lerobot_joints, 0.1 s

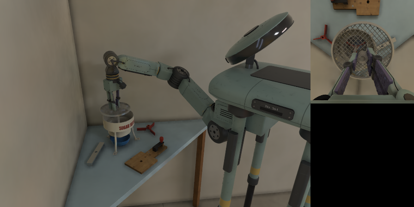R joints 16 114 -77 73 -70 108 -123, 730 233 258, 0 0 -100, -11 99 0, 24. Torso joints 572. Base. Camera -230 868 800, 65 -63 -43, -70 -72 -1
{"j1.pos": 15.7, "j2.pos": 113.5, "j3.pos": -77.1, "j4.pos": 73.4, "j5.pos": -70.0, "j6.pos": 108.1, "j7.pos": -122.7, "grip.pos": 20, "t1.pos": 571.6, "forward.pos": 0.0, "left.pos": 0.0, "turn_left.pos": 0.0}

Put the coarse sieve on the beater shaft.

{"j1.pos": 17.6, "j2.pos": 113.0, "j3.pos": -77.3, "j4.pos": 72.4, "j5.pos": -71.1, "j6.pos": 108.3, "j7.pos": -125.9, "grip.pos": 0, "t1.pos": 571.6, "forward.pos": -0.2, "left.pos": -0.1, "turn_left.pos": 0.0}
